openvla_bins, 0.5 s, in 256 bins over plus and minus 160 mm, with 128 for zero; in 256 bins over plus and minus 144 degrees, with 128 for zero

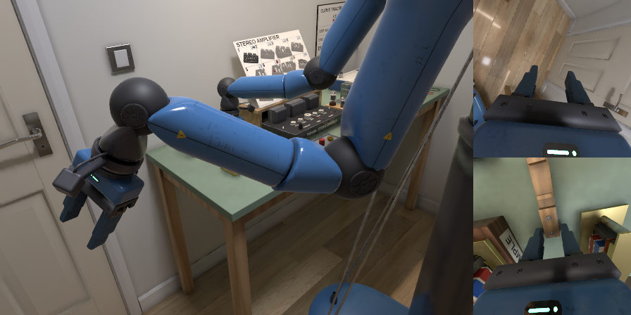R -14 -42 1166, 7 88 47, 63 32 -70, 36. L -239 108 483, -51 78 36, -77 -60 22, 54. Base. Camera 538, -7 -88 -47

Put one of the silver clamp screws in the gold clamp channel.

128 128 128 128 128 128 7 128 128 128 128 128 128 148 128 128 128
